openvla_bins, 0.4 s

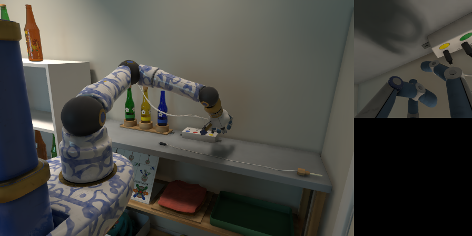R 214 60 1046, 39 55 74, -17 -74 65, 36, tips 0 28 102, 22 12 147, -21 13 146. Base. Camera 424, 2 -96 -28

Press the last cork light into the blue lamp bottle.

165 140 84 59 117 71 64 128 128 128 128 128 128 128 128 128 128 128 128
